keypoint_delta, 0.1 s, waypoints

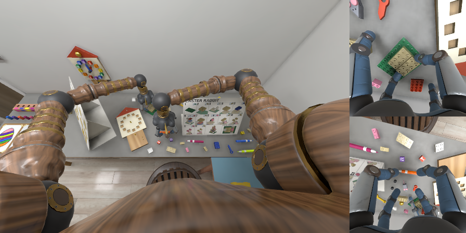R -58 698 308, 0 100 0, -83 0 55, 72, tips 0 -46 179, 46 0 179, 0 46 178, -46 0 179. L -213 824 563, 3 100 -2, -54 0 -84, 57, tips 0 37 178, 115 0 177, 0 -39 178, -115 0 177. Base. Camera 855, 0 87 49, 100 0 0

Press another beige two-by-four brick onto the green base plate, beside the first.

R500500500504499498496499503t500500500i500500500m499500500r500500500 L501503500507500512492500488t500474487i500500500m500540478r500500500
